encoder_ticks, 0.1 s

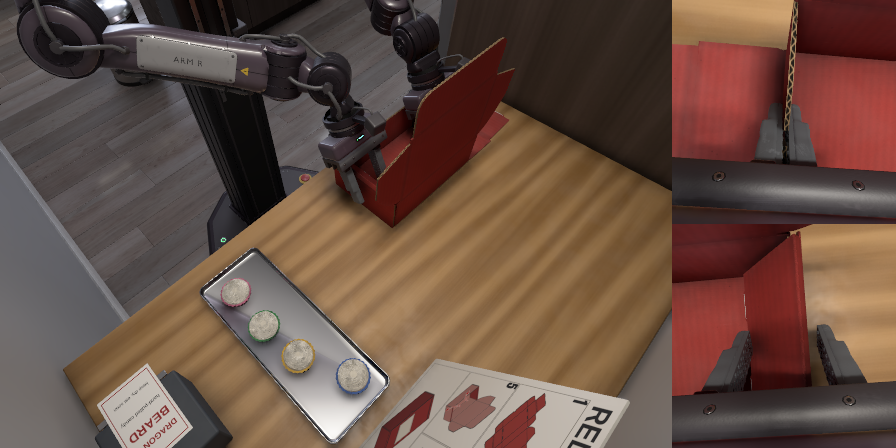R joints 8 16 -60 83 17 -60 47, 427 -23 848, 45 0 -89, 0 -100 0, 54. L joints -16 8 -14 88 5 -41 12, 436 191 821, 50 0 -87, -1 -100 0, 2. Torso joints 932. Base. Camera 743 -380 1448, -42 36 -84, 69 72 -4
2142,2228,1365,2998,2237,1366,2579,54,1869,2142,1894,3044,2106,1578,2181,2,932,0,0,2048

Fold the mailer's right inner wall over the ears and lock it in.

2139,2230,1367,2976,2235,1393,2582,54,1872,2140,1891,3023,2108,1596,2181,0,932,0,0,2048
